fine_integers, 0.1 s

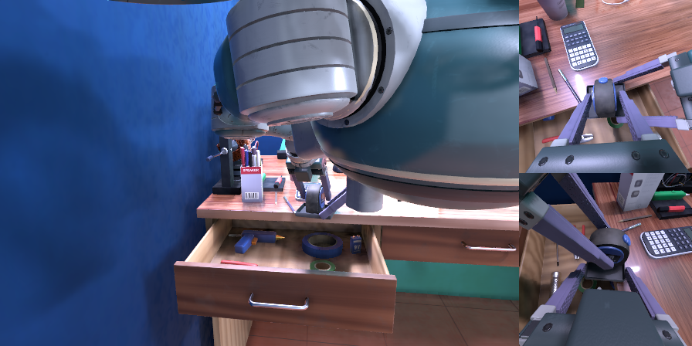R 371 -221 153, 61 35 -71, 50 -86 0, 74. L 399 -200 186, 26 -52 -81, -86 -51 5, 52. Camera -183 372 451, 80 -55 -25, -58 -82 -3
37079,-22060,15302,-26382,-7142,-10935,7441,39864,-20039,18599,23607,-13149,7219,5200

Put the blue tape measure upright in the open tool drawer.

37112,-22078,15386,-26353,-7136,-10991,6857,39920,-20122,18595,23612,-13141,7227,1200
